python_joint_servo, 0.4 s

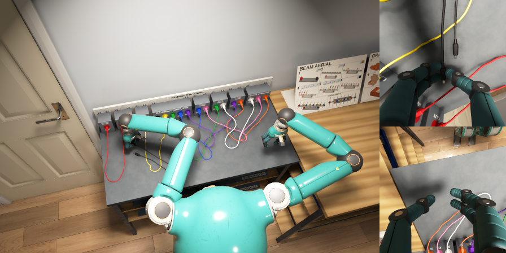R joints 121 104 -82 124 112 -92 -42, 382 -326 144, -1 1 -100, 0 100 1, 27, tips 0 -22 145, 12 22 147, -12 22 147. L joints 133 -4 116 105 -97 -82 -108, 492 362 61, 6 1 -100, -81 58 -4, 6, tips 0 13 145, 12 -11 146, -12 -10 146. Torso joints 410. Base. Camera -244 175 1384, 52 -8 -85, -11 -99 2
right.servo_j([2.117, 1.808, -1.429, 2.173, 1.959, -1.602, -0.740])
right.gripper.move(0.027)
right.move_thumb(0.000, -0.022, 0.145)
right.move_index(0.012, 0.022, 0.147)
right.move_middle(-0.012, 0.022, 0.147)
left.servo_j([2.321, -0.064, 2.017, 1.841, -1.692, -1.429, -1.880])
left.gripper.move(0.006)
left.move_thumb(0.000, 0.013, 0.145)
left.move_index(0.012, -0.011, 0.146)
left.move_middle(-0.012, -0.010, 0.146)
torso.move(0.410)
base.move(0.000, 0.000, 0.000)

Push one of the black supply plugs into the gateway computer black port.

right.move_thumb(0.000, -0.023, 0.145)
right.move_index(0.012, 0.021, 0.147)
left.servo_j([2.353, -0.067, 2.002, 1.835, -1.721, -1.452, -1.902])
left.gripper.move(0.000)
left.move_thumb(0.000, 0.000, 0.140)
left.move_index(0.012, 0.001, 0.141)
left.move_middle(-0.012, 0.001, 0.141)
